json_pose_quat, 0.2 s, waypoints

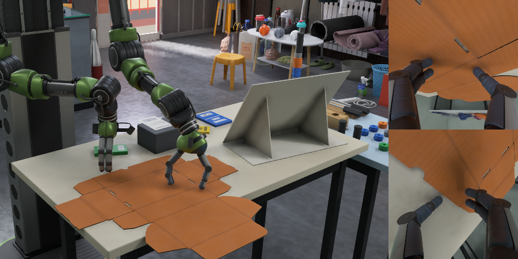R 420 -18 829, 38 -28 -88, 71 -53 47, 42, tips 0 -29 145, 12 30 146, -12 30 146. L 631 128 822, 24 -34 -91, 75 65 -4, 76, tips 0 47 146, 12 -46 146, -12 -45 147. Base. Camera 1690 -741 1555, -71 60 -38, 63 77 3
{"right": {"position": [0.420, -0.018, 0.829], "rotation": [0.215, 0.867, 0.436, 0.108], "gripper": 0.042, "thumb": [0.000, -0.029, 0.145], "index": [0.012, 0.030, 0.146], "middle": [-0.012, 0.030, 0.146]}, "left": {"position": [0.631, 0.128, 0.822], "rotation": [0.183, 0.401, 0.891, -0.108], "gripper": 0.076, "thumb": [0.000, 0.047, 0.146], "index": [0.012, -0.046, 0.146], "middle": [-0.012, -0.045, 0.147]}, "base": [0.000, 0.000, 0.000]}

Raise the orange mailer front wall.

{"right": {"position": [0.437, -0.019, 0.827], "rotation": [0.218, 0.867, 0.436, 0.108], "gripper": 0.050, "thumb": [0.000, -0.037, 0.147], "index": [0.012, 0.031, 0.147], "middle": [-0.012, 0.031, 0.147]}, "left": {"position": [0.629, 0.128, 0.812], "rotation": [0.175, 0.403, 0.892, -0.109], "gripper": 0.078, "thumb": [0.000, 0.050, 0.145], "index": [0.012, -0.047, 0.147], "middle": [-0.012, -0.046, 0.147]}}
